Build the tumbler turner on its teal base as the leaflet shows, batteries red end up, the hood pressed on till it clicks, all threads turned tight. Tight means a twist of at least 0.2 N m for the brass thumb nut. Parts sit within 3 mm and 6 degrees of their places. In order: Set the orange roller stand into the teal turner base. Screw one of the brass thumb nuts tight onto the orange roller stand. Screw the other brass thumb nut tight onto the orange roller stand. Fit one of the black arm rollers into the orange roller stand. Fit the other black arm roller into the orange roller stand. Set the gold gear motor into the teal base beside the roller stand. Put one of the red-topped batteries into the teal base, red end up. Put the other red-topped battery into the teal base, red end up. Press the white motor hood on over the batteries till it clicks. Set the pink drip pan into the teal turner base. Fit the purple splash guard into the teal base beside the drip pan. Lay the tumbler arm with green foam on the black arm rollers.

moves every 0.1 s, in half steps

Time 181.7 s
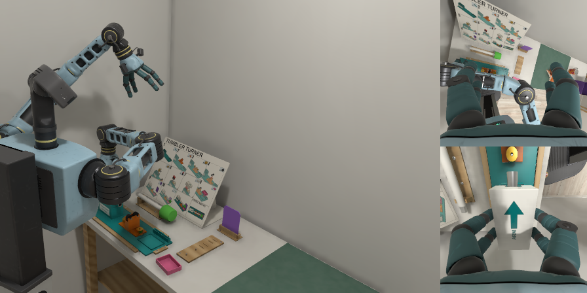C520 R394685630500600499431500428052t519466630i519535631m481535631r481466631e445620575 L435577613547587516581464454111t519566631i519434631m481434631r481566631e353581604

hold
R501502498
hold
R500500497
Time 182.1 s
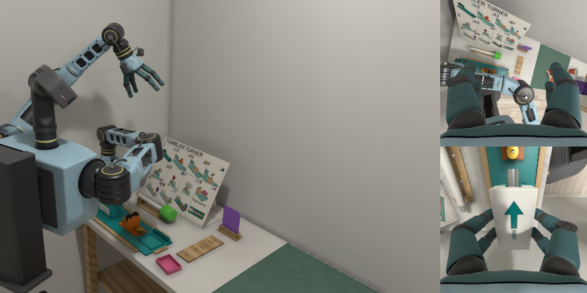C520 R394685631500600500431500428052t519466630i519535631m481535631r481466631e445621575 L435577613547587516581464453111t519566631i519434631m481434631r481566631e353581604

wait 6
R502498497
hold
hold
hold
R501500498
R501502498
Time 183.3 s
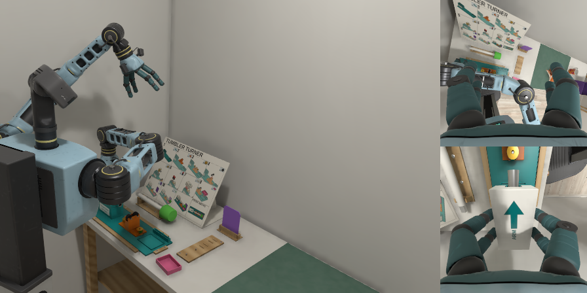C520 R394685631500600500431500428052t519466630i519535631m481535631r481466631e445621575 L435577613547587516581464453111t519566631i519434631m481434631r481566631e353581604

R501506498500498500500
R501508498e497500500
R500512497e498500499
R500512497
